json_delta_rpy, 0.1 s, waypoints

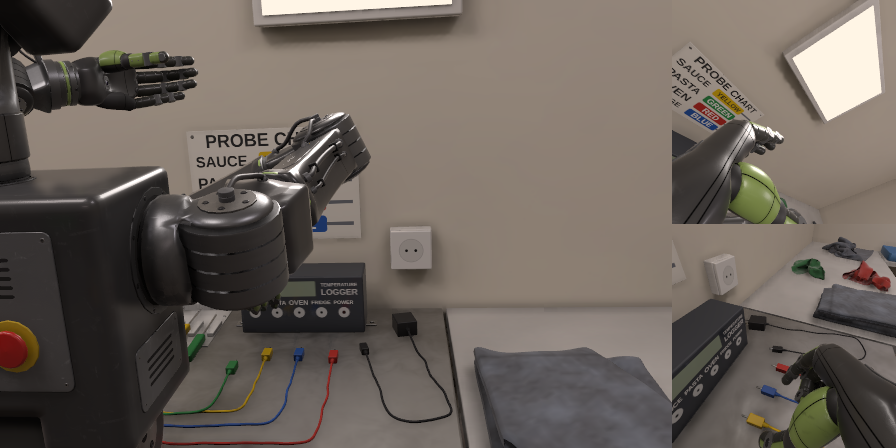R 484 -117 926, 52 1 -86, 2 -100 0, 39, tips 15 8 124, 15 80 125, 6 43 75, -10 40 66, -21 39 60. L 365 -63 1338, 5 -99 9, -100 -4 9, 96, tips 15 12 123, 21 -106 124, 4 -106 125, -13 -107 122, -28 -104 102. Base. Camera -532 -387 1325, 96 11 -25, 10 -99 -5

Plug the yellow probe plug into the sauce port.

{"right": {"position": {"x": 7.4, "y": -0.2, "z": -33.0}, "rotation": {"roll": 0.5, "pitch": 0.1, "yaw": -0.1}, "grip": 0.34, "thumb": {"thumb_x": 0.0, "thumb_y": 5.0, "thumb_z": 0.0}, "index": {"index_x": 0.0, "index_y": -1.0, "index_z": 0.0}, "middle": {"middle_x": 0.2, "middle_y": 0.6, "middle_z": 0.5}, "ring": {"ring_x": 0.1, "ring_y": -0.1, "ring_z": 1.0}, "little": {"little_x": 0.5, "little_y": 0.0, "little_z": 0.4}}, "left": {"position": {"x": -0.3, "y": -0.8, "z": 0.1}, "rotation": {"roll": 0.0, "pitch": -0.1, "yaw": 0.0}}, "base": {"forward": 0.5, "left": 0.4, "turn_left": -0.1}}
